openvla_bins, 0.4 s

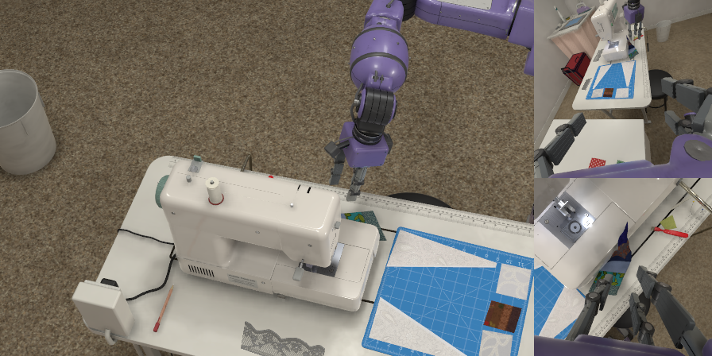R 187 16 1930, -15 66 74, -20 -75 63, 40. L 758 14 1654, -74 40 55, 9 -74 66, 128. Camera 2432, -10 -58 -81

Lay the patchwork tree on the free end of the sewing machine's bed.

127 150 156 142 171 129 79 128 128 128 128 128 128 255
